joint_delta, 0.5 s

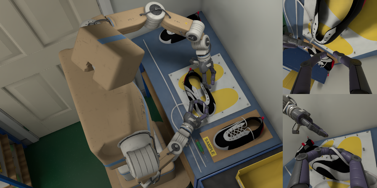R joints -8 -3 -22 69 -14 22 109, 398 -7 85, 82 58 -6, 47 -72 -51, 0, tips 0 -7 130, 0 5 131. L joints 73 13 -100 55 -46 19 -7, 465 54 110, 0 -56 -83, 79 51 -35, 15, tips 0 16 146, 0 -16 146. Torso joints 622. Base. Camera 51 -580 1660, 5 43 -90, 92 -37 -12

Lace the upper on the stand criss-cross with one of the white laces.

R511464518399512587511500t500505497i500491494 L500500500500500500500499t500500501i500500500 B500500500
